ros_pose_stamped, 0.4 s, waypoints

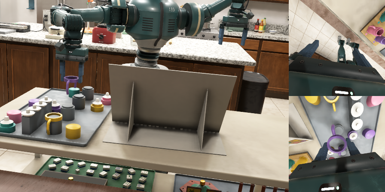R 510 -471 165, 0 0 -100, -40 -92 0, 57. L 372 282 310, 0 0 -100, 0 -100 0, 110. Base. Camera 1753 -590 494, -91 30 -29, 29 95 8
right_pose: {position: {x: 0.5104, y: -0.4709, z: 0.1653}, orientation: {x: 0.979, y: -0.204, z: 0.002, w: 0.001}}
right_gripper: {position: 0.0567}
left_pose: {position: {x: 0.3719, y: 0.2822, z: 0.3101}, orientation: {x: 1.000, y: 0.000, z: 0.000, w: 0.000}}
left_gripper: {position: 0.1100}
base: {forward: 0.0000, left: 0.0000, turn_left: 0.000}

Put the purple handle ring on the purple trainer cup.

right_pose: {position: {x: 0.4778, y: -0.3606, z: 0.1962}, orientation: {x: 1.000, y: 0.020, z: -0.003, w: -0.020}}
right_gripper: {position: 0.0467}
left_pose: {position: {x: 0.3719, y: 0.2823, z: 0.3101}, orientation: {x: 1.000, y: 0.000, z: 0.000, w: 0.000}}
base: {forward: -0.0002, left: 0.0001, turn_left: 0.000}
